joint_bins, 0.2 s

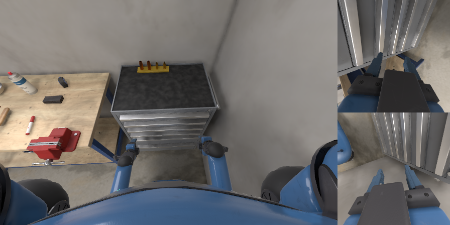R joints 0 -28 126 0 -70 -90, 372 -216 885, 48 0 -88, 88 0 48, 60. L joints 0 -24 98 0 -31 -89, 416 216 777, 68 0 -73, -73 0 -68, 60. Torso joints 744. Base. Camera 100 -3 1657, 54 -3 -84, -5 -100 0

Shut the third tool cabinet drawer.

done
